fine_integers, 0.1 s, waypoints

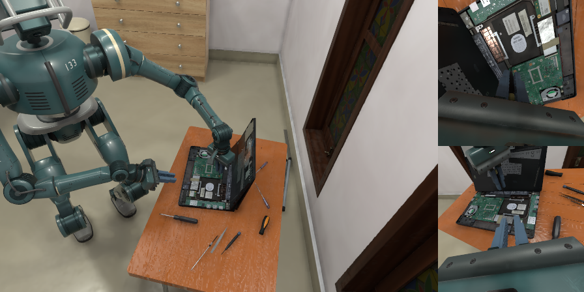R 377 239 133, 30 83 -48, 94 -35 -1, 14. L 422 443 89, 0 1 -100, -98 -19 -1, 9. Base. Camera 1047 -103 1069, -54 46 -71, 61 79 5
37678,23948,13313,-18802,-13001,-11050,1354,42230,44292,8927,-24132,19960,46,893,0,0,0

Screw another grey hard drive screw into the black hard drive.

37686,23930,13376,-18818,-12985,-11027,1354,42257,44286,8948,-24076,19988,-67,0,-7,3,-1
